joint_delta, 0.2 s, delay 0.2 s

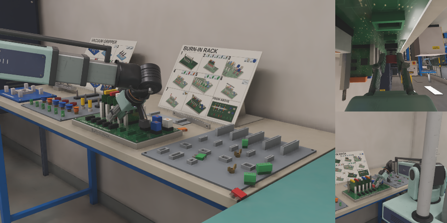R joints 26 80 60 62 45 -102 65, 566 -75 62, 1 77 -64, -100 1 0, 28. Torso joints 679. Base. Camera -149 -1077 390, 67 70 -25, 73 -69 0

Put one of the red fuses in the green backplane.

R503494501501505495495490 B500500500
